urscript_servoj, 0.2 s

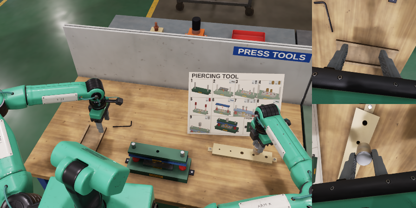R joints 117 77 -119 97 -85 86 86, 530 -539 98, 1 0 -100, -92 -39 0, 31. L joints 116 33 -111 105 -70 79 -30, 551 128 161, 0 0 -100, -99 11 0, 64. Torso joints 591. Base. Camera -319 -281 1231, 68 13 -72, 13 -99 -6
servoj([2.0385, 1.3480, -2.0751, 1.7009, -1.4830, 1.5041, 1.4955]) # right
rq_move(182) # right
servoj([2.0284, 0.5839, -1.9441, 1.8393, -1.2281, 1.3740, -0.5311]) # left
rq_move(107) # left
set_torso([0.591])
set_base([0.000, 0.000, 0.0000])

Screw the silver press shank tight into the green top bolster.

servoj([2.0690, 1.3220, -2.0735, 1.8121, -1.4617, 1.5203, 1.4586]) # right
rq_move(255) # right
servoj([2.0260, 0.5835, -1.9457, 1.8403, -1.2311, 1.3709, -0.5296]) # left
set_torso([0.592])
set_base([0.000, 0.000, -0.0003])
